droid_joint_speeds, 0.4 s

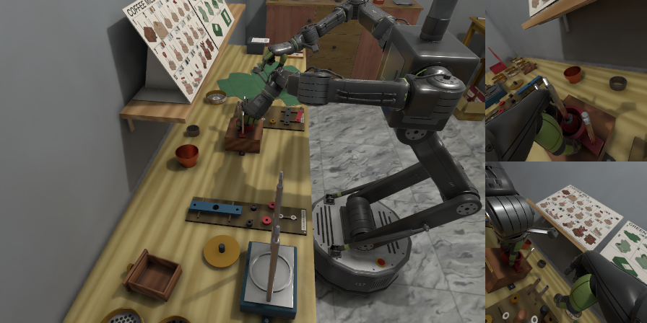R joints 116 72 -127 123 25 -22 72, 514 -217 224, 45 23 -86, 77 40 51, 26, tips 15 18 125, 15 75 125, 7 43 74, -10 40 66, -22 39 60. L joints 90 0 -111 75 54 -90 146, 582 -1 96, 31 -11 -94, -52 -85 -8, 44, tips 15 -6 125, 15 -86 125, 6 -45 63, -10 -43 56, -22 -42 51. Torso joints 357. Base. Camera 455 977 760, 11 -74 -66, -99 -14 0

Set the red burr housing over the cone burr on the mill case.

[0.00, 0.00, 0.00, 0.00, 0.00, 0.00, 0.00, 0.73, 0.000, 0.000, 0.000, 0.000, 0.000, 0.000, 0.000, 0.000, 0.000, 0.000, 0.000, 0.000, 0.000, 0.000, 0.000, -0.01, 0.00, 0.00, 0.00, -0.01, 0.01, 0.00, 0.48, -0.002, 0.061, 0.003, -0.004, -0.058, 0.004, 0.000, 0.000, 0.000, 0.000, 0.000, 0.000, 0.000, 0.000, 0.000, 0.000, 0.000, 0.000, 0.000]
